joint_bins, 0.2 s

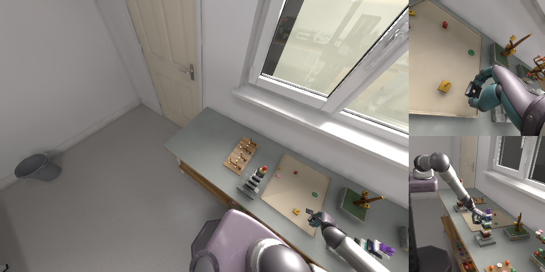R joints 81 80 42 113 17 -33 -78, 423 -231 61, 0 0 -100, 95 -31 0, 36, tips 15 21 124, 24 72 125, 6 72 125, -10 42 56, -22 42 51. Torso joints 775. Base. Camera 0 197 932, 48 37 -80, 61 -79 0

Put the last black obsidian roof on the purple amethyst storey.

128 122 129 130 132 130 128 55 128 128 128 128 128 128 128 128 128 128 128 128 128 128 128 128 128 128 128
